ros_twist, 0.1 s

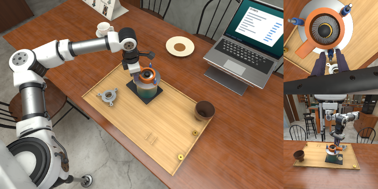R 725 88 900, 4 -6 -100, -60 -80 2, 26. Base. Camera 385 -250 1537, 38 34 -86, 64 -77 -2

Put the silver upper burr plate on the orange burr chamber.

twist: {linear: {x: 0.000, y: 0.000, z: 0.000}, angular: {x: 0.00, y: 0.00, z: 0.00}}
gripper: {position: 0.027}
cmd_vel: {linear: {x: 0.000, y: 0.000}, angular: {z: 0.00}}
